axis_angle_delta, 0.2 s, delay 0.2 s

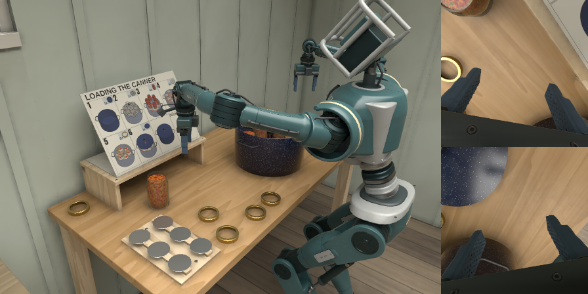R 440 -401 250, -1 0 -100, -75 -66 1, 80. L 525 339 194, 0 0 -100, 59 -80 0, 84. Base. Camera -298 1151 765, 56 -69 -45, -77 -64 1

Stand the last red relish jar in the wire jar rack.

right position: 0.0 0.0 0.0
left position: 0.8 10.6 -1.7; rotation: 0.03 -0.15 0.99 2.2
base: 0.0 0.0 0.0
